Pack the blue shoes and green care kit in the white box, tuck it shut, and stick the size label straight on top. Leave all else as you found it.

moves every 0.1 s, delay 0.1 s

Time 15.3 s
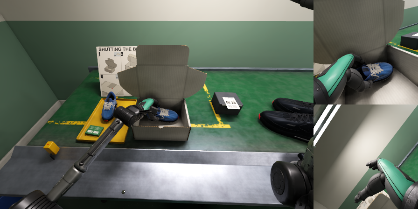C542 R552492334427488567568490573096t515488623i521606624m504606625r487607622l472604602e581585271 L500615362548585522489531406047t515482624i521420625m504420626r487423622l473425609e425601261 E502535

L501499498t500502500i500499500m500499500r500498500l500497500
L500494498t500503500i500499500m500498500r500498500l500497500
L500478497t500507500i500495500m500495500r500494500l500493500
L500462496t500512500i500490500m500490500r500489500l500486500
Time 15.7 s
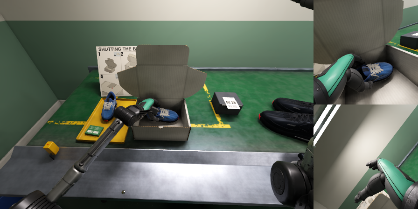C542 R552492334427488567568490573096t515488623i521606624m504606625r487607622l472604602e581585271 L500614361548585522489531406051t515485624i521418625m504418626r487421622l473422609e425601260 E502535

L499453493t500516500i500486500m500486500r500485500l500484498
L497455491499498500500t500513500i500489500r500487500l500488497
L490467491498493498500i500495500l500494498
L482482492496488497500
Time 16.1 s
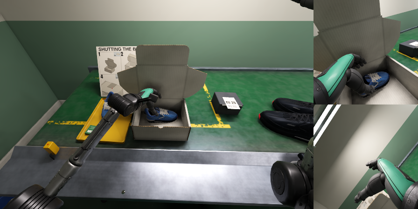C542 R552492334427488567568490573096t515488623i521606624m504606625r487607622l472604602e581585271 L499597359547585522490531405081t515500624i521404626m504405626r487406622l472405607e424599264 E502535

L477494493495484496500
L475499495496482496500
L474502497496482496500
L474502499495482496500
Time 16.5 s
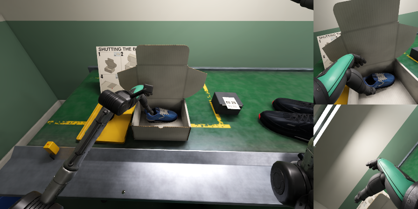C542 R552492334427488567568490573096t515488623i521606624m504606625r487607622l472604602e581585271 L489592356546584529516524404085t515503624i521403626m504403626r487403622l472403606e426602258 E502535

L474501501495481496500
L474501502495481496500e505502497
L474502503495481496500
L474502504495482496500l500499500
